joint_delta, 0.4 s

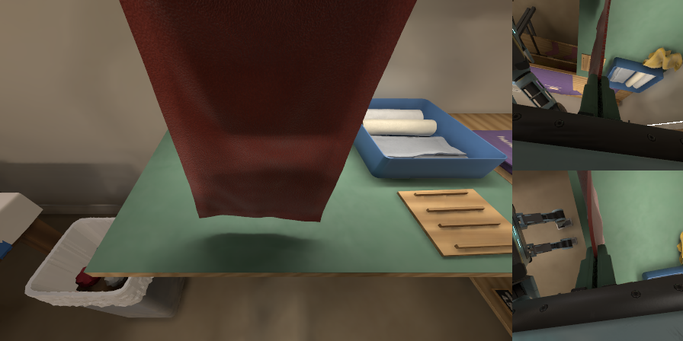R joints 158 28 -69 75 126 -113 -21, 452 -126 441, 0 34 -94, 100 -1 0, 3. L joints 159 35 -76 80 136 -96 155, 456 115 444, 0 -57 -82, 100 0 0, 3. Torso joints 310. Base. Head 0 45. Camera 225 0 412, 71 0 -71, 0 -100 0

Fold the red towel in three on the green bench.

R489503498506494506496498 L489504498507493507495502 E500499
